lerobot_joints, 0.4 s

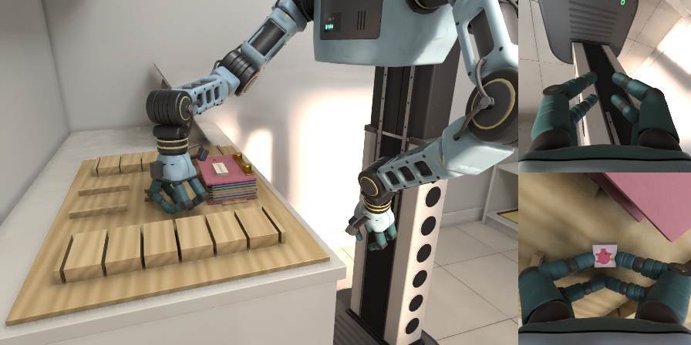R joints 46 3 -57 59 -142 85 108, 516 -20 803, 4 3 -100, -44 90 1, 21, tips 19 -18 108, 19 19 108, -19 7 108, -19 -6 108. L joints 32 44 -114 110 -140 38 3, 74 87 679, -31 -35 -88, 22 -93 29, 19, tips 19 18 131, 19 -18 131, -19 -18 131, -19 18 131. Torso joints 752. Base. Camera 667 664 1140, -42 -84 -34, -89 45 -2
{"right_j1.pos": 45.8, "right_j2.pos": 2.6, "right_j3.pos": -57.2, "right_j4.pos": 59.2, "right_j5.pos": -142.2, "right_j6.pos": 84.7, "right_j7.pos": 108.1, "right_grip.pos": 19, "right_thumb_x.pos": 18.6, "right_thumb_y.pos": -18.1, "right_thumb_z.pos": 108.4, "right_index_x.pos": 18.6, "right_index_y.pos": 19.0, "right_index_z.pos": 108.4, "right_middle_x.pos": -18.6, "right_middle_y.pos": 6.5, "right_middle_z.pos": 108.0, "right_ring_x.pos": -18.6, "right_ring_y.pos": -6.2, "right_ring_z.pos": 107.8, "left_j1.pos": 31.7, "left_j2.pos": 44.5, "left_j3.pos": -114.1, "left_j4.pos": 109.8, "left_j5.pos": -140.2, "left_j6.pos": 37.8, "left_j7.pos": 3.0, "left_grip.pos": 17, "left_thumb_x.pos": 18.6, "left_thumb_y.pos": 17.6, "left_thumb_z.pos": 130.7, "left_index_x.pos": 18.6, "left_index_y.pos": -18.1, "left_index_z.pos": 130.8, "left_middle_x.pos": -18.6, "left_middle_y.pos": -18.1, "left_middle_z.pos": 130.9, "left_ring_x.pos": -18.6, "left_ring_y.pos": 18.1, "left_ring_z.pos": 131.1, "t1.pos": 751.6, "forward.pos": 0.0, "left.pos": 0.0, "turn_left.pos": 0.0}

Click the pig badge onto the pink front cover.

{"right_j1.pos": 46.9, "right_j2.pos": 4.6, "right_j3.pos": -56.6, "right_j4.pos": 65.0, "right_j5.pos": -140.7, "right_j6.pos": 89.4, "right_j7.pos": 107.8, "right_grip.pos": 13, "right_thumb_x.pos": 18.6, "right_thumb_y.pos": -15.9, "right_thumb_z.pos": 107.3, "right_index_x.pos": 18.6, "right_index_y.pos": 15.2, "right_index_z.pos": 106.8, "right_middle_x.pos": -18.6, "right_middle_y.pos": 4.6, "right_middle_z.pos": 106.5, "right_ring_x.pos": -18.6, "right_ring_y.pos": -4.2, "right_ring_z.pos": 106.4, "left_j1.pos": 31.6, "left_j2.pos": 44.5, "left_j3.pos": -114.0, "left_j4.pos": 109.8, "left_j5.pos": -140.3, "left_j6.pos": 37.9, "left_j7.pos": 3.0, "left_grip.pos": 18, "left_thumb_x.pos": 18.6, "left_thumb_y.pos": 17.8, "left_thumb_z.pos": 130.5, "left_index_x.pos": 18.6, "left_index_y.pos": -18.4, "left_index_z.pos": 130.4, "left_middle_x.pos": -18.6, "left_middle_y.pos": -18.4, "left_middle_z.pos": 130.4, "left_ring_x.pos": -18.6, "left_ring_y.pos": 18.1, "left_ring_z.pos": 130.4, "t1.pos": 751.6, "forward.pos": 0.0, "left.pos": 0.0, "turn_left.pos": 0.0}
